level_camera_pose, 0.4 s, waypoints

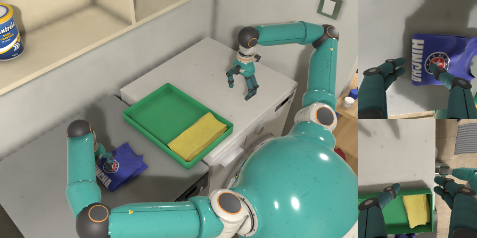R 228 865 982, 0 100 0, 68 0 -74, 70, tips 0 -44 146, 12 43 147, -12 43 147. L -277 960 668, 6 99 8, 73 -10 67, 50, tips 0 34 145, 12 -33 147, -12 -34 147. Base. Camera 1003, -1 72 69, 100 1 0
R557716496500600500568500426070t500500500i500500500m500500500 L431740417506599508573490567050t500500500i500500500m500500500 B500500500

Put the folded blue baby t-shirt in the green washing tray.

L431744417506599508573490567050i500499500
